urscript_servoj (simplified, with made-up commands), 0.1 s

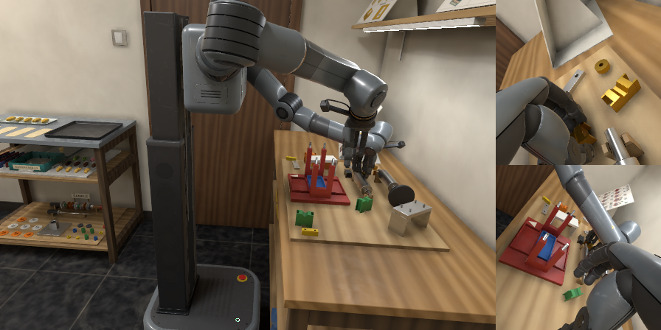R joints 42 98 -50 133 115 -44 -40, 438 -214 986, 1 1 -100, 26 97 1, 71, tips 17 3 124, 28 90 125, 6 90 125, -17 90 121. L joints 44 -1 -26 43 -10 -101 125, 623 174 786, 1 0 -100, 11 -99 1, 26, tips 17 -25 123, 25 -68 125, 6 -68 124, -14 -68 121. Torso joints 688. Base. Camera 200 -1069 1283, -4 93 -37, 100 6 4
right: servoj([0.7357, 1.7179, -0.8720, 2.3170, 2.0041, -0.7689, -0.6930])
right: rq_move(68)
right: set_thumb([0.017, 0.003, 0.124])
right: set_index([0.028, 0.090, 0.125])
right: set_middle([0.006, 0.090, 0.125])
right: set_ring([-0.017, 0.090, 0.121])
left: servoj([0.7602, -0.0134, -0.4507, 0.7429, -0.1663, -1.7666, 2.1806])
left: rq_move(186)
left: set_thumb([0.017, -0.025, 0.123])
left: set_index([0.025, -0.068, 0.125])
left: set_middle([0.006, -0.068, 0.124])
left: set_ring([-0.014, -0.068, 0.121])
set_torso([0.688])
set_base([0.000, 0.000, 0.0000])

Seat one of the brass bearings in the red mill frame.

right: rq_move(66)
right: set_index([0.028, 0.089, 0.125])
right: set_ring([-0.017, 0.091, 0.121])
left: rq_move(205)
left: set_thumb([0.017, -0.029, 0.123])
left: set_index([0.024, -0.062, 0.125])
left: set_middle([0.006, -0.063, 0.124])
left: set_ring([-0.014, -0.063, 0.121])
set_base([0.000, 0.000, 0.0003])
